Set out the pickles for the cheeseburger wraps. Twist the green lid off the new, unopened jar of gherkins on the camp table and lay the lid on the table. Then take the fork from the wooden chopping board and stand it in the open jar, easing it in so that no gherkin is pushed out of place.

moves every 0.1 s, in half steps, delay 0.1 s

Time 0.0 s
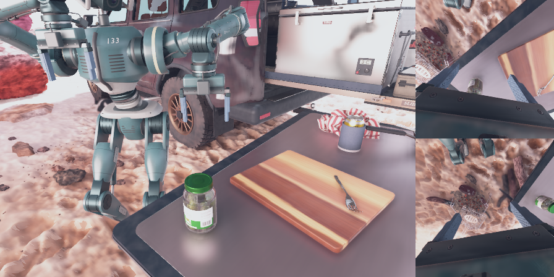C524 R404530423501600499600499493110e335489449 L498563418500600500600500494110e526498487

hold
R500502500
R500506500e500508500 L500498500e499506501
R500514500e500514500 Le499512501
R500522500e500522500 Le499516501
R500526500e500526500 Le497518503
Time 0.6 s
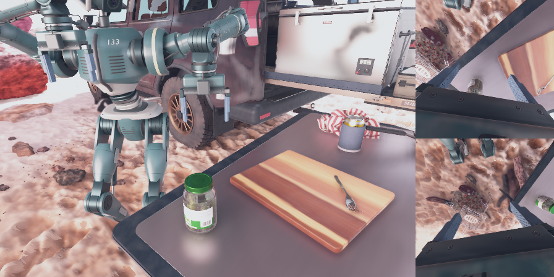C524 R404532423501600499600499493110e335490449 L498563418500600500600500494110e526499487

R500532500e500534500 Le497524503
R500536500e500538500 Le497528503
R500540500e500540500 Le497528503
R500542500e500540500 Le496526501
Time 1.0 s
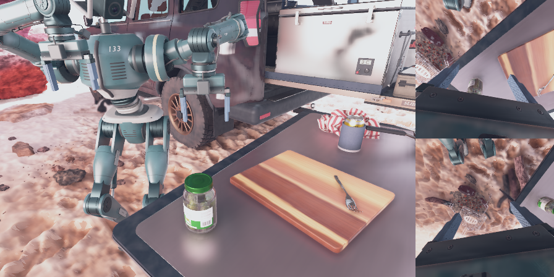C524 R404538423501600499600499493110e335497449 L498563418500600500600500493110e525504488

R500542500e500540500 Le496526501
R500540500e500540500 L500500500e494524500
R500538500e500540500 Le494524500
R500534500e501538501 L501500499e494524500
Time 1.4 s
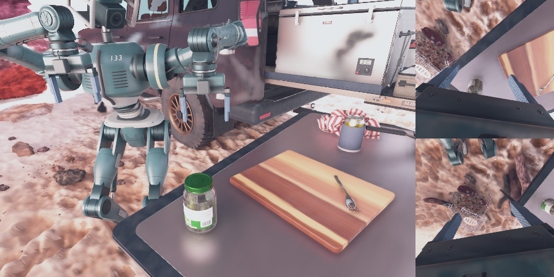C524 R404547423500600499600499493110e335506449 L498563418500600500600500493110e524509489

R500530500e501532501 Le494522500
R500524500e501524501 Le494516500
R500518500e500518500 L500502500
R500510500
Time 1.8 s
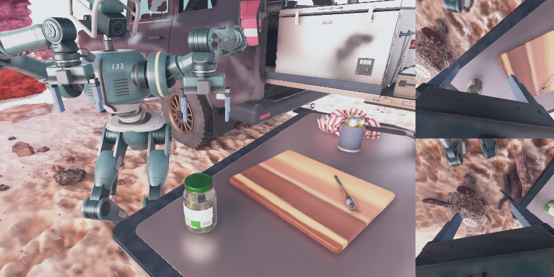C524 R404554423501600499600499493110e335512449 L498563418500600500600500493110e523514489

R500504500
hold
hold
hold
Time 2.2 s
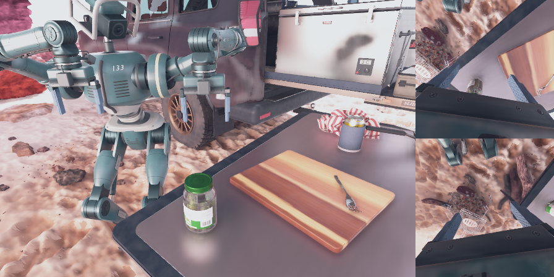C524 R404555423501600499600499493110e335513449 L498563418500600500600500493110e523514489

hold
L504500501500502500500
L507498501499504501500
L513498501497506503500
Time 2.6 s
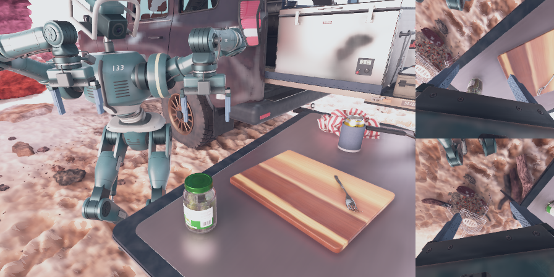C524 R404555423501600499600499493110e335514449 L499563418500600500600500493110e523515489

L517498503497510503500e506504514
L521498504497512503500e504502518
L524496504496514504500e507506521
L528496505494516506500e512512525
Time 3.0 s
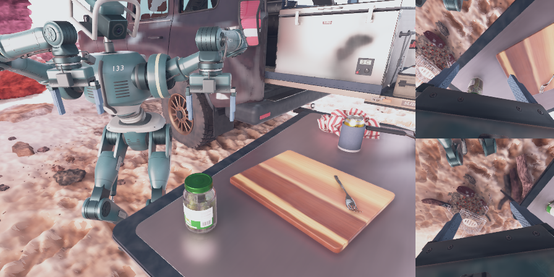C524 R404555423501600499600499493110e335514449 L502562419498600498599502485110e524516491

L531498505493520507500e512512525
L533502507490524507500e513516527
L533504507490526507500e513520527
L534504505489528509500e513524527
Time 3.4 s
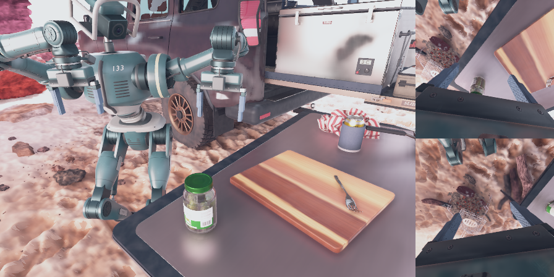C524 R404555423501600499600499493110e335514449 L509562420491599493595506470110e527519497

L531508505487532507500e513528524
L530512504486536509500e513530524
L527514504485538507500e512530522
L523518500483540509500e512536517
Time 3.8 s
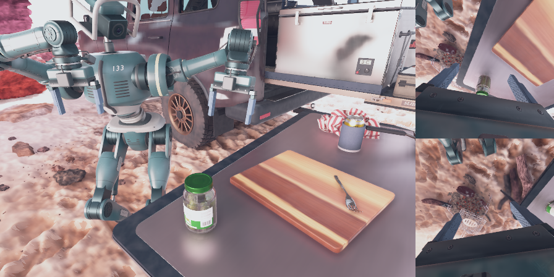C524 R404555423501600499600499493110e335514449 L515564422482597486585508447110e530525502

L517520497480544509500e511544511
L511522491479548507500e509542508
L504524487476552505500e507544501
L498524482473554505500e506544497
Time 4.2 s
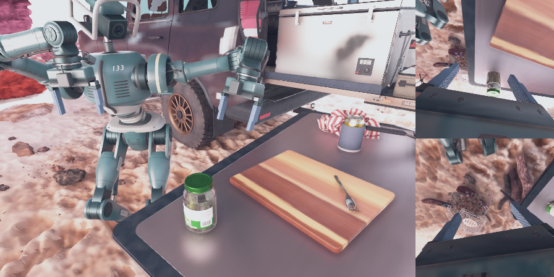C524 R404555423501600499600499493110e335514449 L519569421471594480562503422110e532533505

L491524477470556505500e506544491
L484522473469558500500e503538483
L474518466466560498500
L470514462465562496500
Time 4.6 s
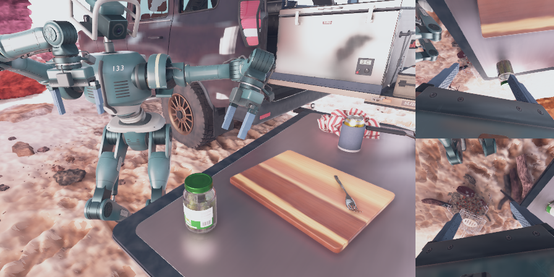C524 R404555423501600499600499493110e335514449 L516573415460588474526484405110e533542503

L464510459462564496500e497536463
Re500496500 L458504457462564493500e492518462
L454498455462562491500e492508459
L451494452459564488500e491508455
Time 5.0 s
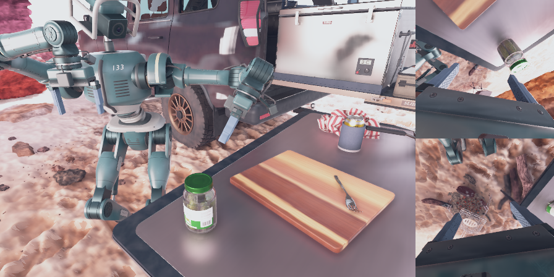C524 R404555423500600499600500493110e335513449 L509575407451583473483460410110e532549496

L451496458464560485500e488502455
L460498472477550483500e490494459
L466502483488542480500e488488461
L473504493497534477500e488484463
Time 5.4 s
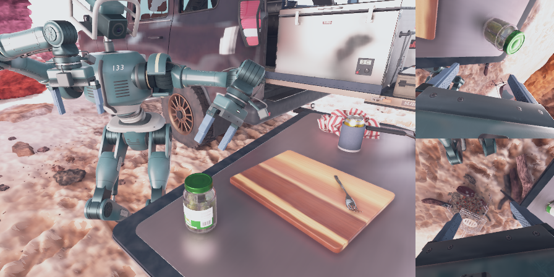C524 R404555423501600499600499493110e335513449 L499575399448582476445447436110e529549486

Re501496501 L480504497501530476500e487476465
Re501498501 L487500499504526476500e485472469
L494496500505522474500e486474472
L499492501505520474500e486468475
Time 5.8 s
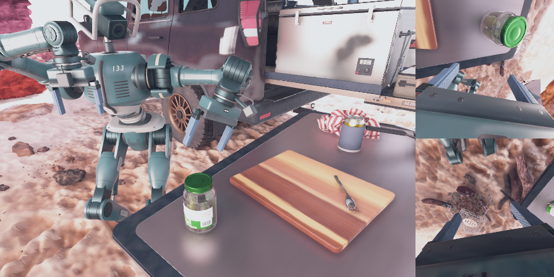C524 R404555423501600499600499493110e335513449 L496575399459590487424459449110e526545479

L503488503503520475500e488466483
L509484503504518476500e487464482
L511484503504514476500e489470486
L514482503503512477500e490470490
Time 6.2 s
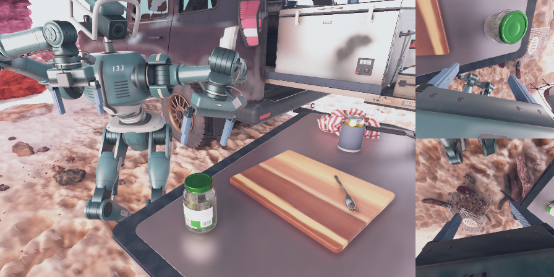C524 R404555423501600499600499493110e335513449 L497572399475597495412475459110e524538474

L516480504503510480500e491472494
L516478504504510482500e490470493
L516480504504508482500e490474493
L516482504501506484500e494478500
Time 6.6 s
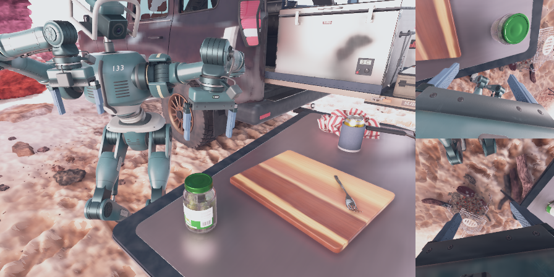C524 R404555423501600499600499493110e335513449 L500568400489599498407489466110e521532473

L516486504501504487500e494480500
L511488503501504490500e496484501
L509490503503502491500e496488499
L506492503e497492500
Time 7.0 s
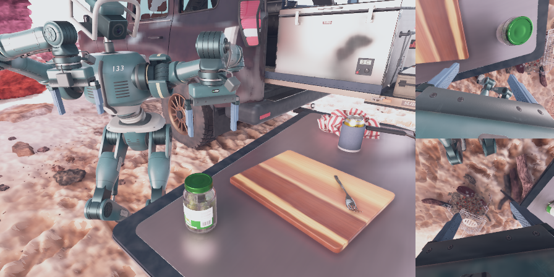C524 R404555423501600499600499493110e335513449 L503565401498600499405498469110e520527472

L504494501500500497500
hold
hold
hold
R506500497499506496500 L499502496
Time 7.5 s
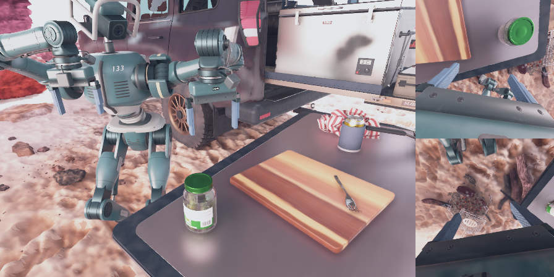C524 R404555423501600499600499493110e335513449 L503564401500600500405500469110e520526472

R514502491497516489500 L496502490
R525506483494532477500 L491500480
R536510474494546466500 L488500469
R546516470497556458500 L485500458
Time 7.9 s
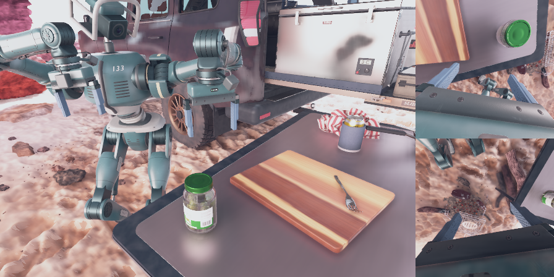C524 R408556420511599495597488477110e334514449 L502564398500600500405500469110e519526470

R552526464499564449500 L482502449
R555534464505564443500 L480506441
R555536464509562442500 L478508437
R555536464516560440500 L478514437
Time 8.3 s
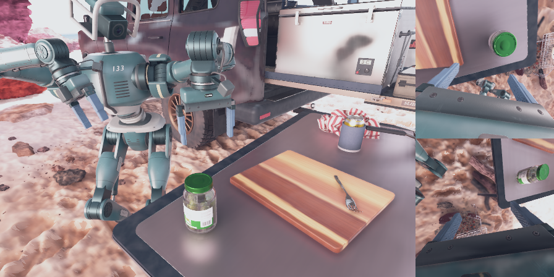C524 R419561413543589484567457439110e327521447 L498565387500600500405500469110e511524461

R555536464521556439500 L479518438500500500481e439500446
R552538464526552436500 L480522444
R552536464530548435500 L482524452
R552536464535544433500 L488526463
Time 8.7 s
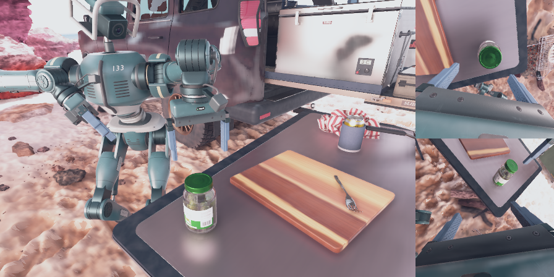C524 R430569405570567475515451414110e322533445 L494569375500600500405500469110e499525450

R552534464537538433500 L493522473
R549534467539530434500 L496514484
R548532468539524437500 L499510493
R541528470532518450500 L501506499
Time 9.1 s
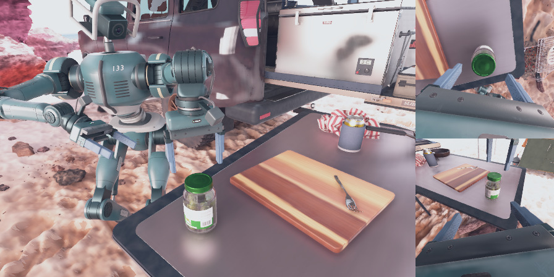C524 R441576398588536469475480405110e323551444 L492573370500600500405500469094e491528444

R534524477522512466500
R521516484511506480500
R513512490
hold
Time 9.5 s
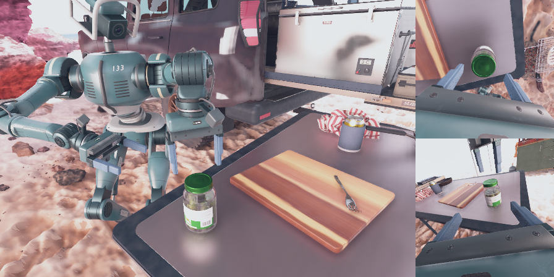C524 R447580394592521466466500406110e329565445 L493573370500600500405500469091e491528444

R501502499500500500500 L500500500
hold
R499500499
L499502501
